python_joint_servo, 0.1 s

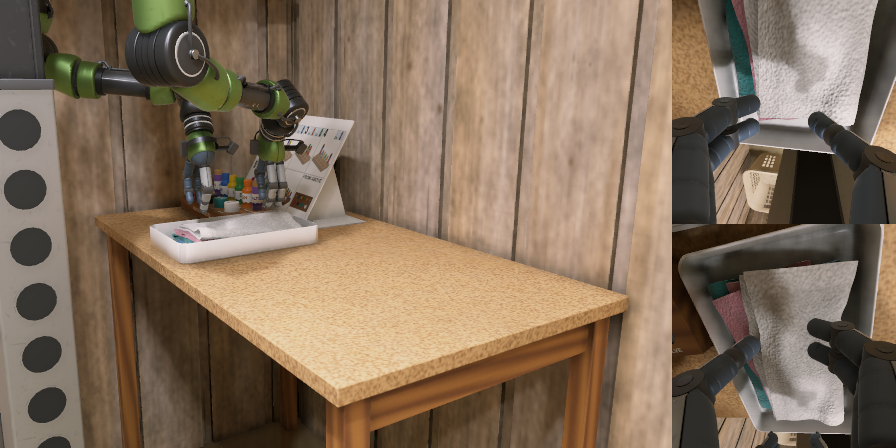R joints -18 -5 87 45 -62 107, 424 -23 903, 1 12 -99, -24 -96 -12, 41, tips 0 -30 146, 12 28 147, -12 28 147. L joints -41 -17 102 29 -72 111, 270 15 908, 2 15 -99, -24 -96 -16, 42, tips 0 30 146, 12 -29 147, -12 -29 146. Torso joints 836. Base. Camera -425 -1172 1167, 66 72 -22, 74 -68 1
right.servo_j([-0.308, -0.087, 1.517, 0.788, -1.088, 1.871])
right.gripper.move(0.041)
right.move_thumb(0.000, -0.030, 0.146)
right.move_index(0.012, 0.028, 0.147)
right.move_middle(-0.012, 0.028, 0.147)
left.servo_j([-0.712, -0.297, 1.774, 0.509, -1.262, 1.942])
left.gripper.move(0.042)
left.move_thumb(0.000, 0.030, 0.146)
left.move_index(0.012, -0.029, 0.147)
left.move_middle(-0.012, -0.029, 0.146)
torso.move(0.836)
base.move(0.000, 0.000, 0.000)

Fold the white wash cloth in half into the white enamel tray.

right.servo_j([-0.310, -0.086, 1.521, 0.786, -1.090, 1.875])
right.gripper.move(0.043)
right.move_thumb(0.000, -0.031, 0.146)
right.move_index(0.012, 0.030, 0.147)
right.move_middle(-0.012, 0.029, 0.147)
left.servo_j([-0.713, -0.298, 1.777, 0.509, -1.263, 1.943])
left.move_index(0.012, -0.029, 0.146)
